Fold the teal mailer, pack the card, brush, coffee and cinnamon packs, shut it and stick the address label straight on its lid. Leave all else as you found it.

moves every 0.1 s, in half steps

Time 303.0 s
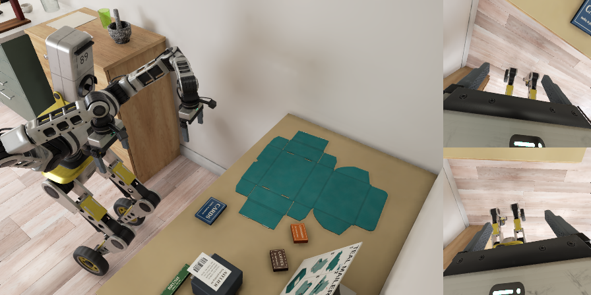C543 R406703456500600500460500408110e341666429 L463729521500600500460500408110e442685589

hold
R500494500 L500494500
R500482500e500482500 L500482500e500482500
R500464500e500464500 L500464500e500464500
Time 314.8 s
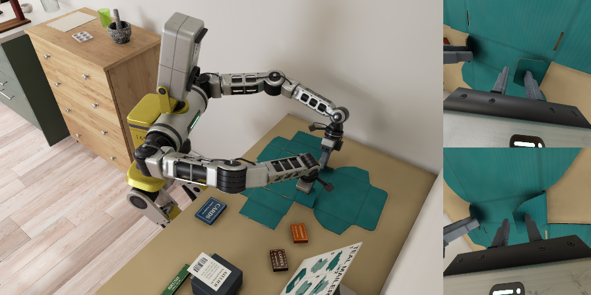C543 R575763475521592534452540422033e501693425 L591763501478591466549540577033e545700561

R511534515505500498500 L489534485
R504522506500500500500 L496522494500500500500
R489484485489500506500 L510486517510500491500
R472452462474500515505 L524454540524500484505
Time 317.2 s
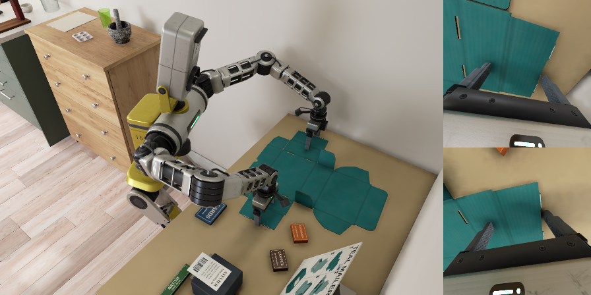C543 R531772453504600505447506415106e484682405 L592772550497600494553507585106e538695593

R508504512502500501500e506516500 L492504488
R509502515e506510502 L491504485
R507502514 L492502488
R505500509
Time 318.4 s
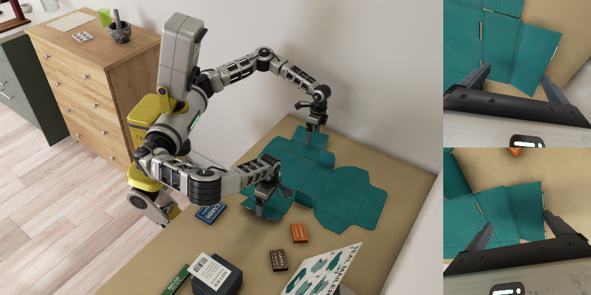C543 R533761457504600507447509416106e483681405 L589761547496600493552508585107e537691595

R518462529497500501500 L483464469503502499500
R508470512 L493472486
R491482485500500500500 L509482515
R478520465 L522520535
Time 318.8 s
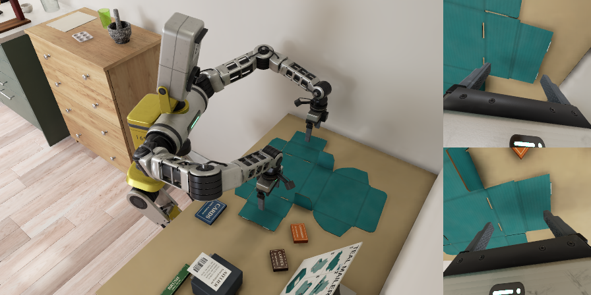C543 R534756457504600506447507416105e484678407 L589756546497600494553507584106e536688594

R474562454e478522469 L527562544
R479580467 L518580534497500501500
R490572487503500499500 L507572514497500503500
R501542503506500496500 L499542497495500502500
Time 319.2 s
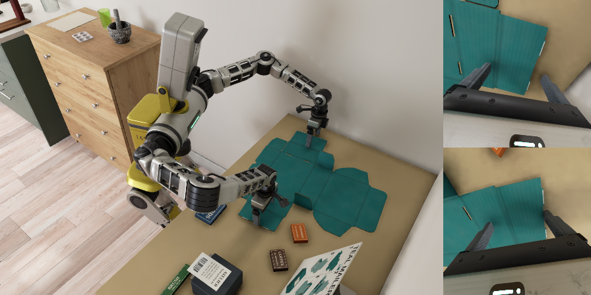C543 R530771452504600508447509416105e482684402 L592771552495600493553509584106e538695594

R507514509506500496500 L495512487495500502500
R511502515501500498500 L490498483498500499500
R513500521495500502500 L490496483505500498500
R515486521485500509500 L492484484517500490500
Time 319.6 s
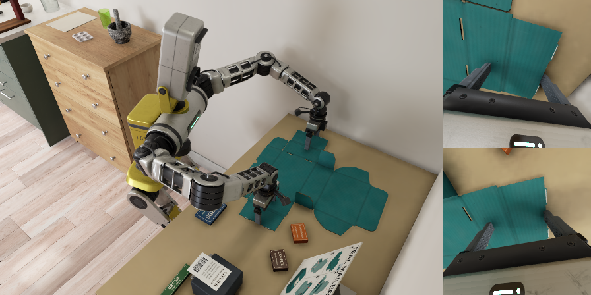C543 R532771455503600505447506415105e484685405 L591771549496600494553507585106e538696594

R512470518476500516500 L490470483527500483500
R513466521471500518500 L487466479530500480500
R515472526471500518500 L482472475531500483500
R520478534474500515500 L479480467526500485500e511482463
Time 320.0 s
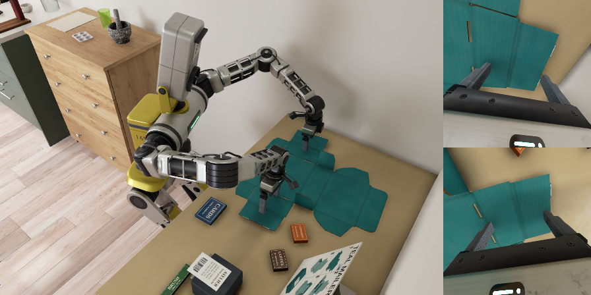C543 R535765460490598484448481417105e494681419 L587765544510598516552481583106e539688589

R525484539482500512500 L477486462518500488500e509488467
R526492541494500504500 L476492460506500496500
R526496541506500496500 L474496459494500504500
R525496543518500488500e502500505 L473496456482500512500
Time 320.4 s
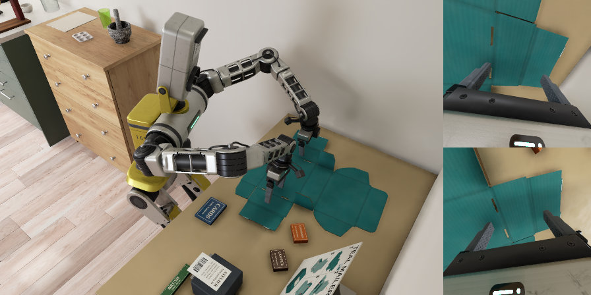C543 R541763469489598483448479417105e501682430 L582763535511598518552479583106e540687584

R527494544527498483500 L471494455473500517500
R527494539533498477500 L474496459465500522500
R522500535538500477500 L478500465462500523500
R518508529535500478500 L484508472465500522500
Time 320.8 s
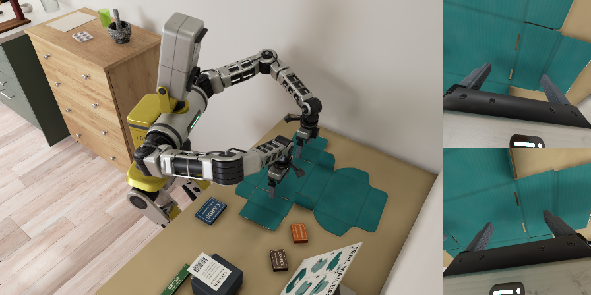C543 R546762477504600507447508415105e498683424 L577762526496600493553508585106e540690588

R515518526529500482500 L487516475471500518500
R512524518517500490500 L490526483483500510500
R506526511 L493526491
R503518503 L496518494
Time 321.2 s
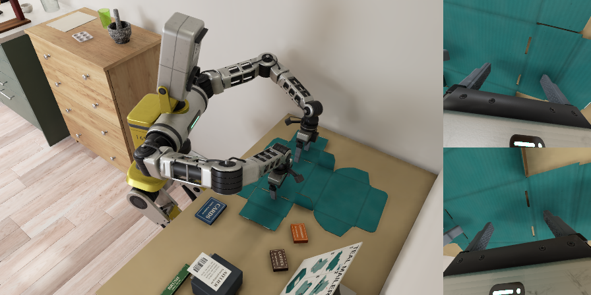C543 R548767481511598518448521417105e497687420 L575767523489598482552521583106e540695590

R499506497 L501504503500500500500
R486480477503500497500 L514480523497500503500
R471462455507500494500 L527462544494500504500
R468476448506500496500e451482441 L532476552494500504500
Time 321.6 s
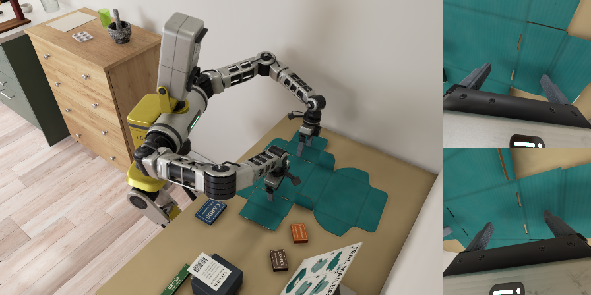C543 R544763474514597521449525418105e493686414 L579763529487597479551524582106e538695592

R470504453505500498500e462496456 L529504549497500503500
R480528466 L522530535
R487538479 L512538518
R498528499 L501528503
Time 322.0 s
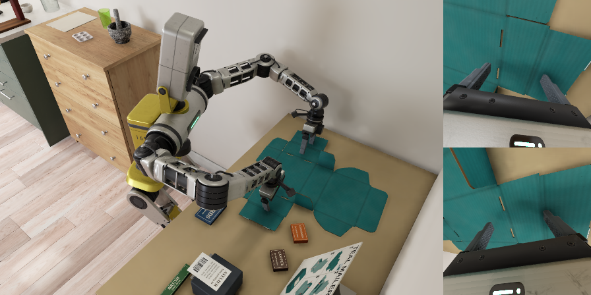C543 R540768468514596522449526418105e487687407 L582768535486597478551525582105e538698594

R506512511 L493512491
R507504514500500500500 L492504488
R507504509 L494502489
R505494509 L497494492e502494496
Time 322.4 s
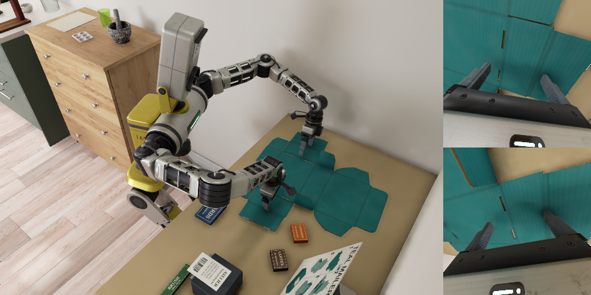C543 R541769470513597521449525418106e489687409 L581768534487597479551525582106e538698594

R504480506 L498482495e497486501
R504468506 L498470495497500501500
R506462507 L494462493
R508462512 L492460488
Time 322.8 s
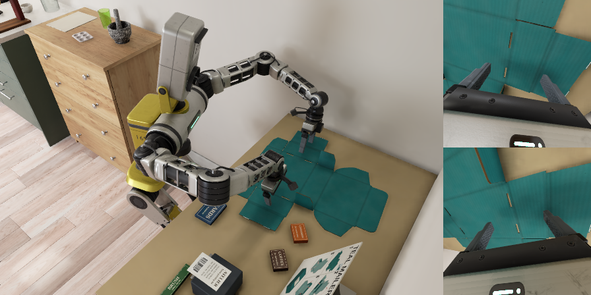C543 R542762471514597522449526418105e489685409 L581762532486597478551526582106e538695594

R509464515 L491462485
R509470515 L491470485
R508478512 L492478488
R505486509 L494488493
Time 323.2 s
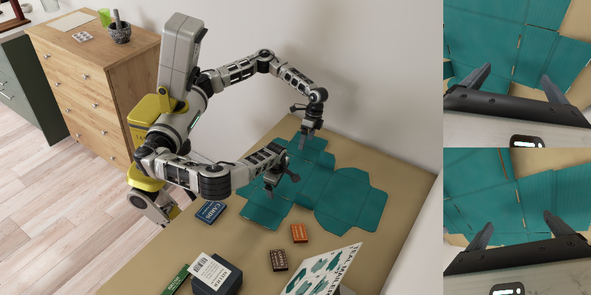C543 R544756474514597522449526418105e489682411 L579756530486597478551526582106e537693594

L499496497
hold
hold
R478498465494500504500 L521498533506500496500
R457496432488500508500e462482467 L541494567512500492500
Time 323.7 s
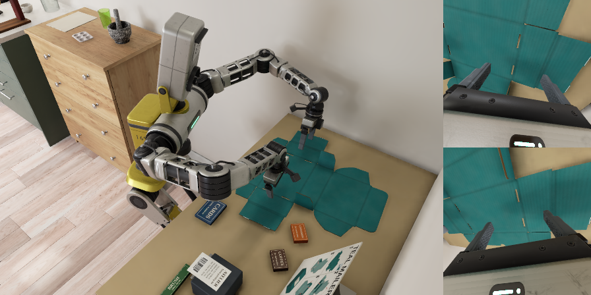C543 R542756472513597520449524418105e488682410 L580756532487597480551524582106e537692594

R445494425485500509500 L542492582515500491500
R439496444486500507500 L523496581513500490500
R421502493488500504500 L472504577508500490500
R404508544489500500492e495468511 L419508570506500492492e434500592
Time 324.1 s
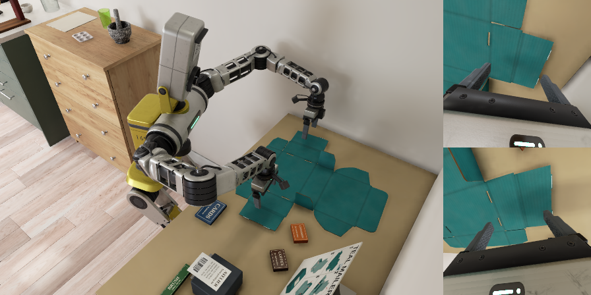C543 R529755461508599511448514416105e479677403 L583755549494599488553513584106e532692603

R398514572489500500500e515464532 L394514562504500491500
R408522574491500501463e532470548 L393522549503500493463
R446544577493500501500 L405544515502500494500
R482560579 L421560482503500497500
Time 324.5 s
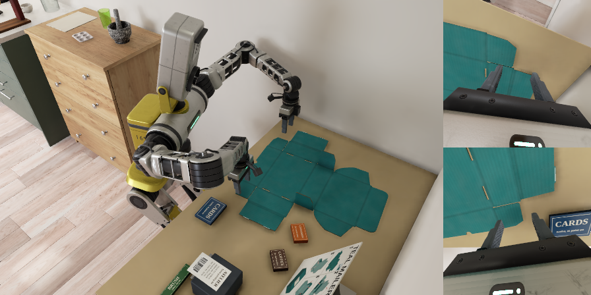C543 R511760477509600504448508415060e487672414 L562760558501600490553508584060e517696620

R498546551499502502500 L453546478
R501516518 L482518490
hold
R500500500
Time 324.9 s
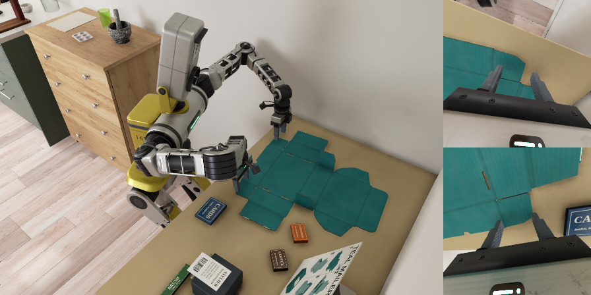C543 R510766484508600503447507415060e493675421 L555766556501600492553507584060e517697620

R505500493 L509500499
R526500454501498503500 L546498493
R551500415501498503515 L589500485501498503515
R562500394503498503500 L610500481502498505500e566482430
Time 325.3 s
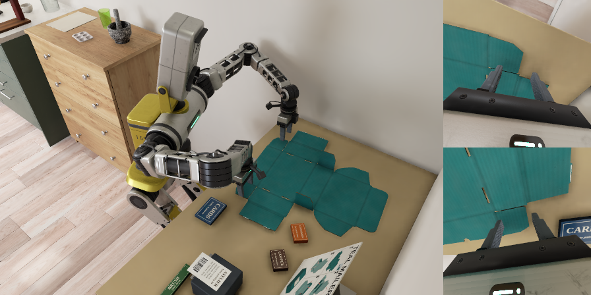C543 R516766475507600504448507415064e489677414 L565766554500600492553507585061e523696615

R562500392502500505526 L612500482503500503529e565488423
R562500394502500505500 L614498482503500503500e561498417
R556504402501498503515 L605502483503498503515e555506415
R536518439 L564518488e535512443
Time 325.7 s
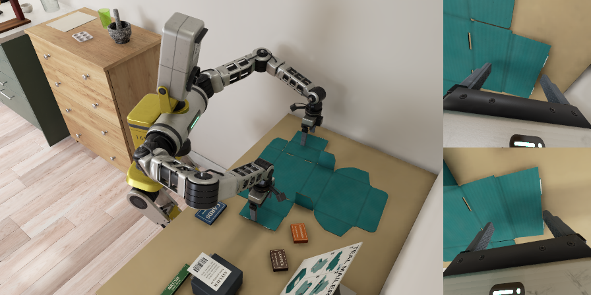C543 R529767452504600506448507415105e480682402 L589766550496600494552507585105e536695597

R514530482500498500500 L520532493e514514478
R504532506 L499534497
R503526508 L497526497
R502514505 L498514495
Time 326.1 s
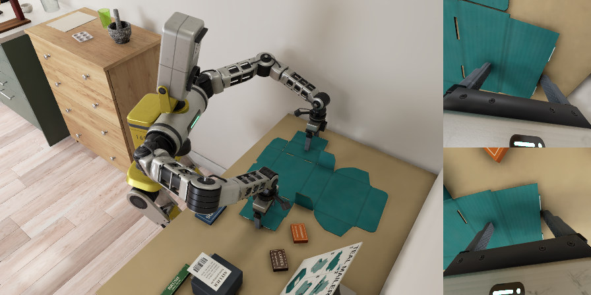C543 R531772450504600506449507414105e482685403 L591772549497600494551507586106e538697594

R504508506 L496508494
R506506511 L493506491
R509506515 L491506485
R510504517 L491504485
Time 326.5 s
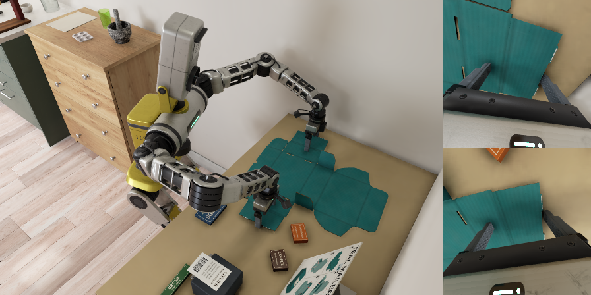C543 R531773451502600504448505414106e484685404 L590772548498600496551505586106e538697594

R508504516 L493504486
R506504511 L493504491
hold
L495504491
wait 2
R504498510 L496500490
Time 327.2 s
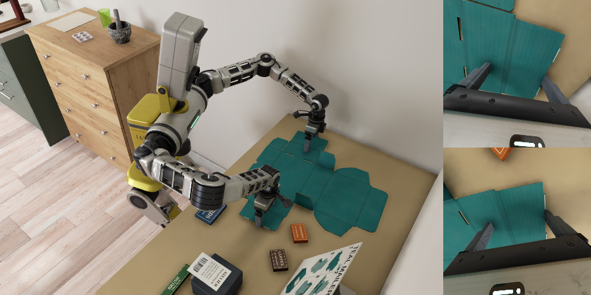C543 R532773452502600504448504415106e485685405 L590772547498600496551505586107e538697594

R505492513506500496500 L494494489
R505480513 L495480487494502504500
R507466514509500495500 L493468486
R508460516 L492464484494502504500
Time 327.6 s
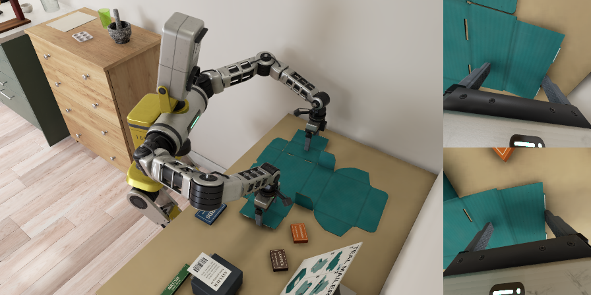C543 R532769452503600505448506415107e483684404 L590769547497600495552506585107e538696594

R511460520e497478507 L489462480
R514460523 L486462477
R515460526 L484464476
R517466531501500498500 L481468473498500499500
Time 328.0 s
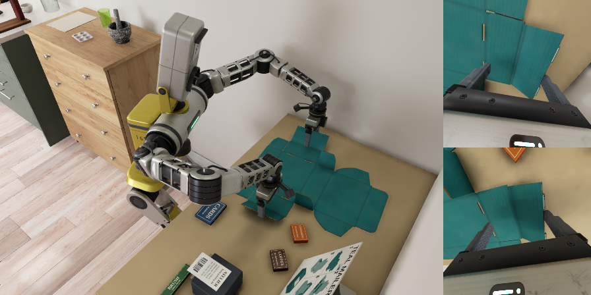C543 R534761455504600506448507415106e483680406 L588761543496600494552507585106e537693594

R517472531500500500500 L482472471500500500500
R510482522500500500500 L487484479
R504494510
hold
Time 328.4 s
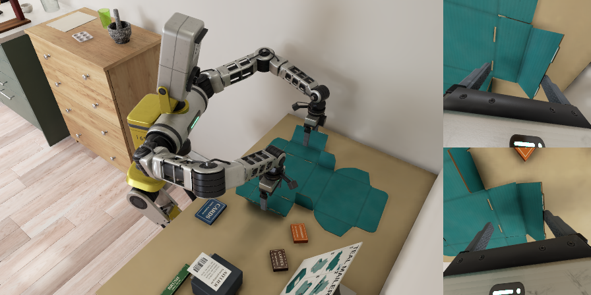C543 R536757459503600505448506415105e486678409 L586757540497600495552506585106e537691593

hold
R495486491 L505486509
R485482479 L513482521e496490505
R474516459 L525516539
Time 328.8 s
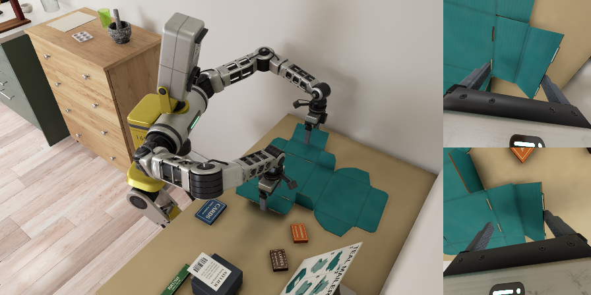C543 R535755457504600506448507415105e483677407 L587755542496600494552507585105e537690594

R467562449 L533562551
R479584463503500499500 L523584538
R491576485e504530491 L510578517497500501500
R497546497 L502548505
